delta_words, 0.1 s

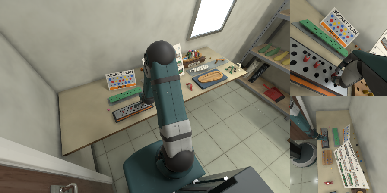R -23 774 541, -1 100 2, -27 -2 96, 7, tips 15 31 124, 16 62 125, 7 45 62. Base. Head -23 52. Camera 1621, 0 79 62, 100 0 0

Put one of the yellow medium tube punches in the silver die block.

R up 1 tipaway 0 open 1t500499500i500501500m500499506 B500500500 E501500
